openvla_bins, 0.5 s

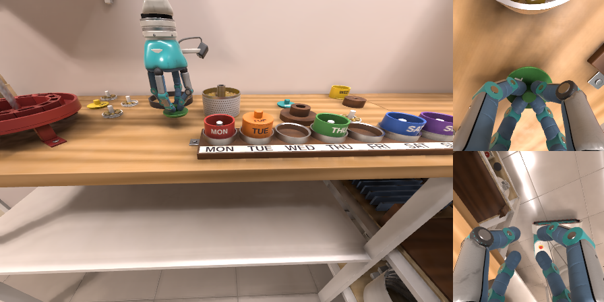R 640 126 -60, 0 82 57, -92 22 -32, 30, tips 0 -22 123, 22 0 123, 0 21 123, -22 0 123. L -122 -105 376, 1 83 56, 99 8 -13, 10, tips 0 13 123, 13 0 122, 0 -10 123, -10 0 123. Base. Head 18 34. Camera 173, 0 -83 -56

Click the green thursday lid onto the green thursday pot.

128 128 128 128 128 128 60 128 128 128 128 128 128 128 128 128 128 128 128 157 117 111 128 69 88 0 128 126 127 125 128 126 128 130 126 130 128 127 128 128 128 128 128
